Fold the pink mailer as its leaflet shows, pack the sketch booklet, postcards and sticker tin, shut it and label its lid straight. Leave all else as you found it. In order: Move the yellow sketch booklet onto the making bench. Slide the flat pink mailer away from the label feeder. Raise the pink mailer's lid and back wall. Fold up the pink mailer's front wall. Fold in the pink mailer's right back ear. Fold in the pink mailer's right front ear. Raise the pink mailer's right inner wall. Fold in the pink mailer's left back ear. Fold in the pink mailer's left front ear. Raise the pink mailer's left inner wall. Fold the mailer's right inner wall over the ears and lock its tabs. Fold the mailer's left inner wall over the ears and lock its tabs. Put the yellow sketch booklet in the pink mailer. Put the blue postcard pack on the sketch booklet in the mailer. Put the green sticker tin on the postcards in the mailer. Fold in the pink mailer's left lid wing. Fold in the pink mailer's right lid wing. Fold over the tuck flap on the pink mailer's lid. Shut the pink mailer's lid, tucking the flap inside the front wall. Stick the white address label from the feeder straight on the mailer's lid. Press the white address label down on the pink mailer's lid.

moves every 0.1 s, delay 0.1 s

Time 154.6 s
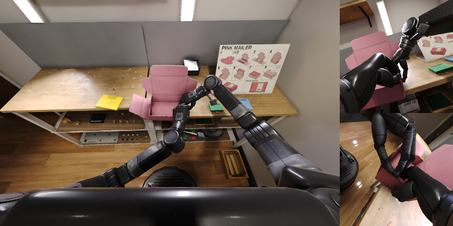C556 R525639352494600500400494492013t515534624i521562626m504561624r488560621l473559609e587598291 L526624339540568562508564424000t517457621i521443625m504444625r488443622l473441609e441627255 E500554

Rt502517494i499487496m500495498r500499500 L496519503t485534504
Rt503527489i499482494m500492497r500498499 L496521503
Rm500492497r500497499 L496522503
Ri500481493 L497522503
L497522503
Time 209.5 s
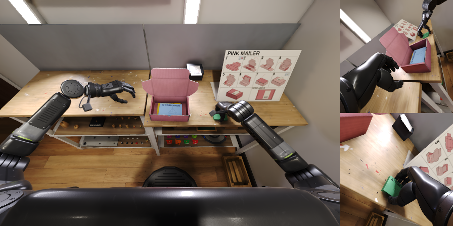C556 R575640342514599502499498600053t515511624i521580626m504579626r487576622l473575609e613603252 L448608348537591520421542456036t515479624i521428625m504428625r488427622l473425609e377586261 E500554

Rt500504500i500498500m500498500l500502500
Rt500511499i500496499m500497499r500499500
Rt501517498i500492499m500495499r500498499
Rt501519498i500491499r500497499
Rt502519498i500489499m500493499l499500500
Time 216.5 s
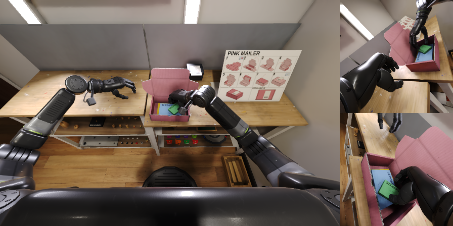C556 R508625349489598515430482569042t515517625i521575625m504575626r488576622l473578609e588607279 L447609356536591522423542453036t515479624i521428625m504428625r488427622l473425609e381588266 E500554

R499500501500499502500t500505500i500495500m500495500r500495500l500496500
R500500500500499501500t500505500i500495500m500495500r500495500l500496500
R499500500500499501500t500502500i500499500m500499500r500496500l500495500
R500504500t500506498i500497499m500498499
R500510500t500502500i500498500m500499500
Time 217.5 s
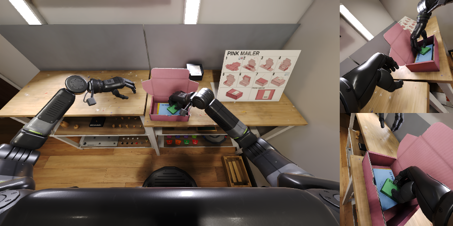C556 R507629351485598515429479567016t515534622i521565625m504566625r488567622l473569609e588609278 L447609356536591522423542453036t515479624i521428625m504428625r488427622l473425609e381588267 E500554

Rt499490503
Rt499489503
Rt499488503
Rt499487503
Rt499486503 L502499502
Rt499485503
Rt499485503
Rt500484503
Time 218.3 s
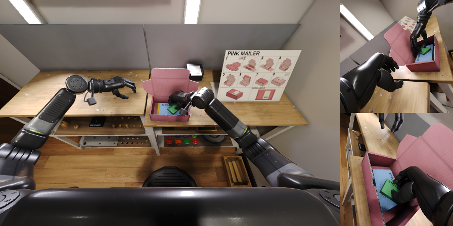C556 R507629351485598515429478567019t515531623i521566626m504566625r488567622l473569609e588609278 L448609356536591522423542453036t515479624i521428625m504428625r488427622l473425609e381588267 E500554

Rt500483503
hold
Rt499482503 L502500513
Rt499482503 L504502535501499498500
Rt499481503 L509502543
Rt500480502 L514503533501498498500
L521502514502497499500
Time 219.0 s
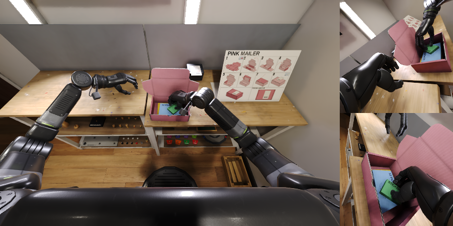C556 R507628351484598515429478567020t515530624i521566626m504566625r488567622l473569609e588609278 L449609367538590523424544453036t515479624i521428625m504428625r488427622l473425609e388591275 E500554

Rt499480502 L528501496501496500500
Rt499479502 L528501482501492500500
L521501471501485500500
Rt498479501 L519501466501481499500
Rt498479501 L525499468501481498500
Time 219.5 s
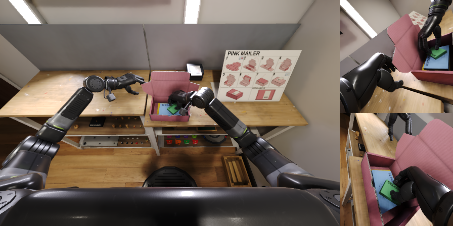C556 R507628351484598515429478567022t516529625i521566626m504566625r488567622l473569609e588608278 L460611365535589529431546444036t515479624i521428625m504428625r488427622l473425609e388593273 E500554

Rt499479501 L531499475502482498500
Rt499480501l499500500 L533499484502481498500
L531500492503480498500i502498501
Rt499482501 L528500498503480498500
Rt499483501 L526500502503480499500
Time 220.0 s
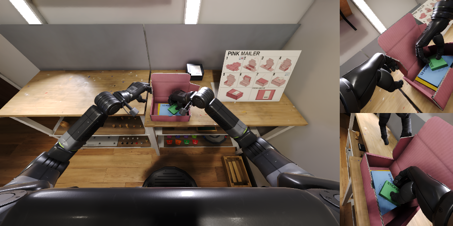C556 R507628351485598515429478567025t515526624i521566626m504566625r488567622l473569609e588608278 L471611354527587541452549427036t515479624i520429625m504428625r488427622l473425609e397607264 E500554

L524501506503480499500i501498500
Rt499483502 L523502510503480499500
Rt499484502 L520503515503481500500i501497500e555518502
L516502517502484500500e541508508
Rt499484502 L511502517502489501500e524501512
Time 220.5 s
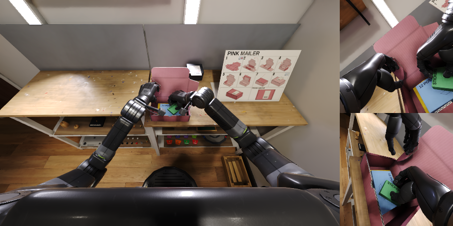C556 R507628351485598515429478567024t515527624i521566626m504566625r488567622l472569609e587609279 L483610358512583555483556419036t515479624i522429625m504428625r488427622l473425609e425622262 E500554

Rt499484502 L506502513501494501500e510498511
L501501506500499501500
L495500496498505500500i499498500
Rt499485502 L488500485497513500500
L486500482497515501500
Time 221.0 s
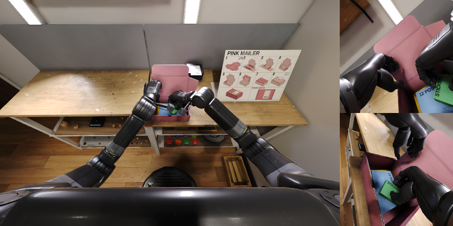C556 R507628351484598515429478567024t516527624i521566626m504566625r488567622l472569609e587608279 L484610361507582557489557419037t515479624i522427625m504428625r488427622l473425609e428622265 E500554

Rt498485502 L491500489
L498500497499503500500i500500501
hold
hold
Li500501500
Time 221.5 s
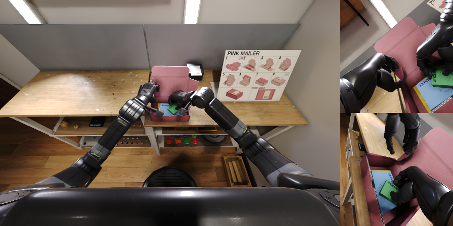C556 R507628351485598515429478567024t515527624i521566626m504566625r488567622l472569609e587608279 L481610356514583553478555419037t515479624i521427626m504428625r488427622l473425609e417619263 E500554

hold
L500501501
Rt498486501
Li500500499
hold
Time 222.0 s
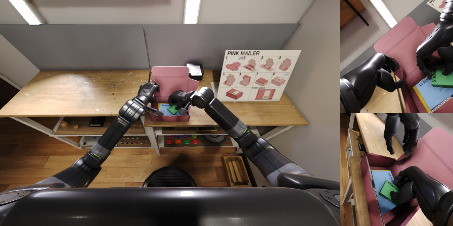C556 R507628351485598515429478567024t515527624i521566626m504566625r488567622l472569609e587608279 L481611356514584553478555419036t515479624i521428626m504428625r488427622l473425609e417619263 E500554

hold
Li500499500
R502511499 Lt500499500i500500501m500502500r500502500l500502500
R501508499 L502499493498499500500i500499500m500501500r500504500l500504500
R501503499t499483501i500503500m500503500r500503500l500503500 L503498483497498501500t500494500i500502500m500502500r500505500l500506500
R500493500t499482501i500504500m500504500r500504500l500504500 L504497477496498501500t501489498i500505499m500503499r500505500
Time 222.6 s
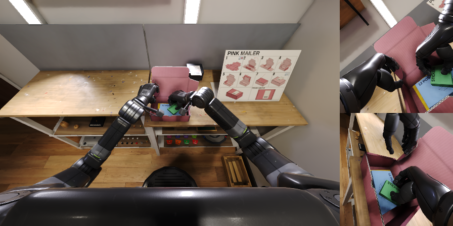C556 R507628351485598515429479567025t515526624i521566626m504566625r488567622l472569609e587608279 L481610354514584552479554418034t515478624i521429625m504429625r488430622l473427609e417619263 E500554

R500482501500501500500t499484501i500503500r500503500l500503500 L503496478496499501500t501488498i500506499l500503500
R500468502502503502500t500491500i500504500m500504500r500504500l500504500 L503496485495501501500t501488497i500507499m500504499r500503500l500503500
R504460501503505503500t501506500 L503497493495504502500t500490498i500506499m500504500
R513467497504503504500t501511500 L504498499494509502500t500492498i500505499m500504500
R523479493504499504500t501511499 L504500501492513503500t500494498i500504499m500504499
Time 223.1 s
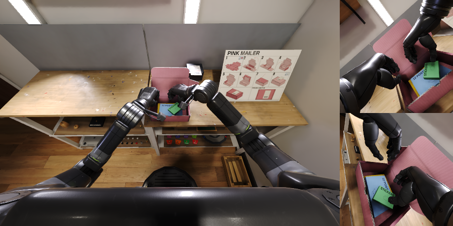C556 R507615351483597518433476570044t514513625i521572626m504572625r488573622l472575609e587606281 L483609346513588545476547415011t516462621i521438624m504434624r488435622l473433609e418620261 E500554

R536488489505495505500 L505502503492515503500t499510504i500497502m500501501
R547490486505493506500 L507504503492517503500t499507503i500497502m500499501
R555492482505492507500 L509507503493518504500t499511504i500496502
R557493481505492507500 L509509503493518504500
R554495483505492506500 L508512502494516504500t500504501
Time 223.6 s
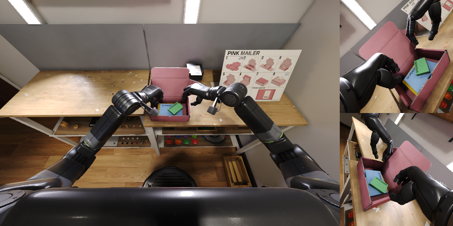C556 R528610345472593524429463560036t515521624i521572626m504572625r488573622l472575609e606601269 L486612347517594528449533420018t515468624i521436625m504435625r488435622l473433609e411613271 E500554

R546497486504492505500 L506514501495514503500
R528498491 L507521501495512503500m500501500
R511499496 L507528502495510503500
L507532502497507503500
R499500500500499500500 L505531501498504502500
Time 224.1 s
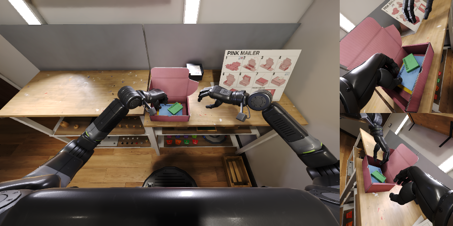C556 R544608340464590526427456552036t515521624i521572626m504572625r488573622l472575609e621592254 L490623347516598516431522431020t515470625i521436626m504436625r488435622l473433609e410609276 E500554

R499499500 L503526500
L500520500500501500500
L499514499
L499511499
L499511499
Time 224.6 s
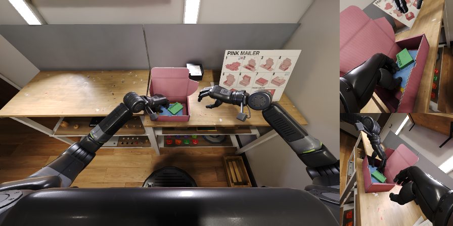C556 R544608340464590526427456552036t515521624i521572626m504572625r488573622l472575609e621592254 L491632348515598515429521433019t515469624i521436626m504436625r488435622l473433609e411611275 E500554

Lt500503501
Lt500504501
Lt500505501
Lt500506501
Lt500506502
Lt500507502
R498500503
Lt501508502
hold
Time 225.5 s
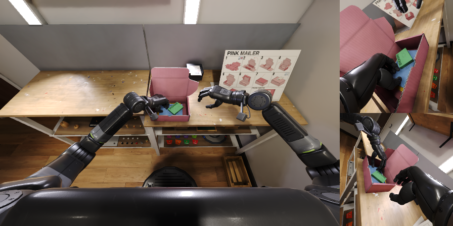C556 R544608340464590526427456552036t515521624i521572626m504572625r488573622l472575609e621592255 L491632348515598515429521433018t515468623i521436626m504436625r488435622l473433609e411611275 E500554

Lt501509502
hold
Lt501509503
R504500506 Lt501510503
R519500520499499499500
R530500535
R526501546499499499500 Lt501511502
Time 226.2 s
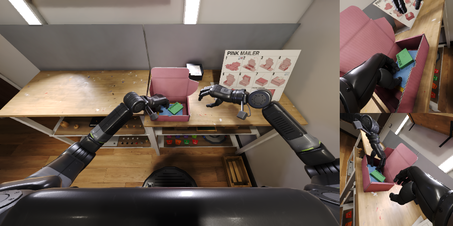C556 R547608344464590525426456552036t515521624i521572626m504572625r488573622l472575609e621592256 L492632348515598515429521433018t515469624i521436626m504436625r488435622l473433609e411611275 E500554

R514502550500499500500
R502502551501500501500 Lt501511502
R493503544502501502500
R482503526501503501500 Lt501511501
R475503505501504500500 Lt500512501
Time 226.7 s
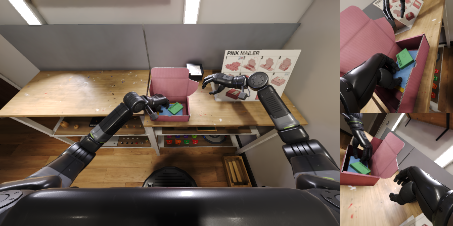C556 R554609365463590525426456551036t515521624i521572626m504572625r488573622l472575609e611594273 L491632348515598515429521433019t515470625i521436626m504436625r488435622l473433609e411611275 E500554

R474501489501507500500
R477501479501510501500
R480501472501514501500
R479501469501517501500
R474500472501518501500
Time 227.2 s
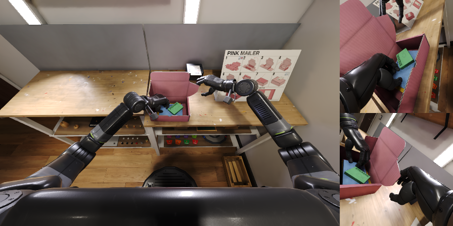C556 R542610362466589531435454560036t515521624i521572626m504572625r488573622l472575609e611597268 L492632348515598515429521433020t515470624i521436626m504436625r488435622l473433609e411611275 E500554

R469500479502519502500 Lt500511503
R468500487502519502500
R469500493503519502500
R472500499503519501500i502503500
R474501502503519501500
